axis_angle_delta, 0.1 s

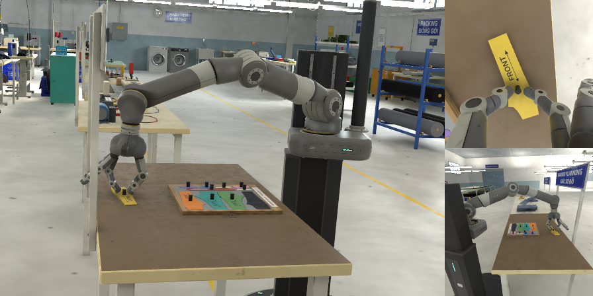R 460 -642 32, 0 -7 -100, 2 -100 7, 19, tips 0 -23 176, 30 121 160, 0 19 178, -30 125 157. Base. Camera 2287 -248 524, -98 -5 -19, -6 100 6

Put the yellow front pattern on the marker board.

position: 0.0 0.0 0.0; rotation: -0.57 -0.77 0.28 0.1; gripper: 1.0; thumb: 0.0 0.5 0.0; index: 0.0 0.4 -0.4; middle: 0.0 -0.5 0.0; ring: 0.0 0.0 0.0
base: 0.0 0.0 0.0
